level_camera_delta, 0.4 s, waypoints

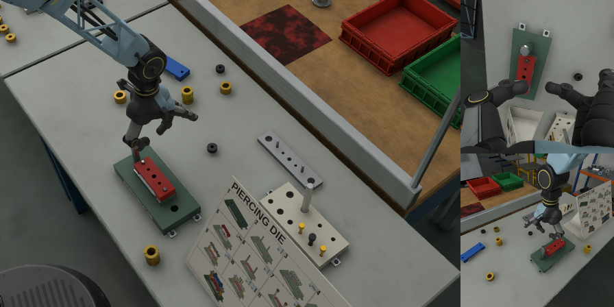R -196 1097 863, -2 100 -2, 67 3 74, 29, tips 0 -28 158, 30 118 163, 0 25 160, -30 119 161. Base. Camera 2118, 0 80 59, 100 0 0

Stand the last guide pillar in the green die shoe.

R645496453500500500501t500500500i500508494m500500500r500505496 B500500500
